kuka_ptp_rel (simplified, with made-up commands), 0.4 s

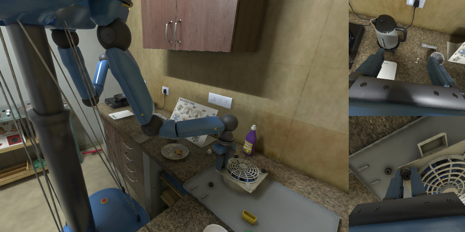R joints 55 14 88 0 -102 59, 334 -576 825, 0 0 -100, 92 -40 0, 20. L joints 28 10 134 27 -104 158, 512 339 1087, 70 -12 -71, -16 -99 0, 94. Torso joints 696. Base. Camera -283 -775 1326, 73 57 -39, 63 -78 3

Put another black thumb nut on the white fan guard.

R: PTP_REL {A1 0.07, A2 0.03, A3 -0.07, A4 0.12, A5 -0.02, A6 46.69}
R: GRIP(18.2)
